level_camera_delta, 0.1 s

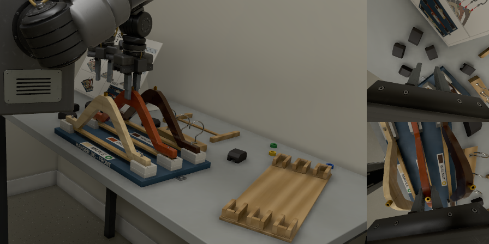R -120 365 1361, 0 100 0, 75 0 67, 16. L -251 397 1677, 0 100 0, 97 0 -26, 32. Base. Camera 1359, 3 30 95, 100 -9 0

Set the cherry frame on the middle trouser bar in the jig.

R500505500500500500484 L500500500
